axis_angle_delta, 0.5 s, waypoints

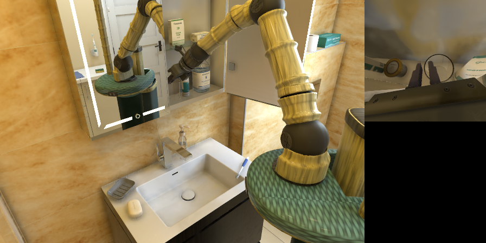R 524 -454 447, 68 -31 -67, -46 -89 -5, 17. Camera 282 616 809, 16 -87 -46, -99 -15 -5

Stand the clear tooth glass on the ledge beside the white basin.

position: -0.3 0.2 -0.5; rotation: -0.59 0.30 0.74 4.0
